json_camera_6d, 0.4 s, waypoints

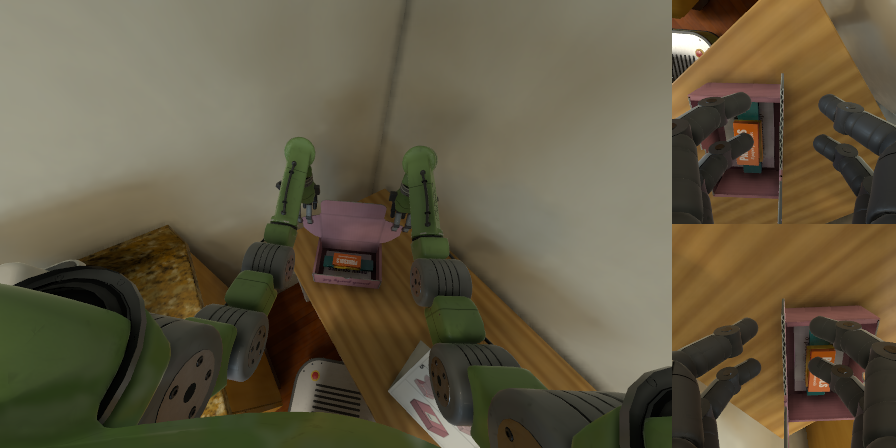R 218 -9 783, -1 61 79, -12 79 -60, 38, tips 19 -27 147, 18 27 146, -18 28 146, -18 -28 146. L -101 -40 806, -1 61 79, 12 -79 61, 51, tips 19 34 146, 18 -33 146, -18 -33 146, -18 33 146. Base. Camera 854, 0 -59 -81
{"right": {"position": [0.218, -0.009, 0.783], "rotation": [0.993, 0.099, -0.069, -0.121, 0.787, -0.605], "gripper": 0.038, "thumb": [0.019, -0.027, 0.147], "index": [0.018, 0.027, 0.146], "middle": [-0.018, 0.028, 0.146], "ring": [-0.018, -0.028, 0.146]}, "left": {"position": [-0.101, -0.040, 0.806], "rotation": [-0.993, -0.100, 0.068, 0.121, -0.785, 0.607], "gripper": 0.051, "thumb": [0.019, 0.034, 0.146], "index": [0.018, -0.033, 0.146], "middle": [-0.018, -0.033, 0.146], "ring": [-0.018, 0.033, 0.146]}, "base": [0.000, 0.000, 0.000]}

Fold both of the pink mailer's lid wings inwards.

{"right": {"position": [0.218, 0.004, 0.799], "rotation": [0.993, 0.099, -0.069, -0.121, 0.788, -0.603], "gripper": 0.023, "thumb": [0.019, -0.019, 0.147], "index": [0.018, 0.019, 0.146], "middle": [-0.018, 0.021, 0.146], "ring": [-0.018, -0.021, 0.146]}, "left": {"position": [-0.101, -0.027, 0.822], "rotation": [-0.993, -0.100, 0.068, 0.121, -0.785, 0.607], "gripper": 0.037, "thumb": [0.019, 0.027, 0.146], "index": [0.018, -0.025, 0.146], "middle": [-0.018, -0.025, 0.146], "ring": [-0.018, 0.025, 0.146]}, "base": [0.000, 0.000, 0.000]}
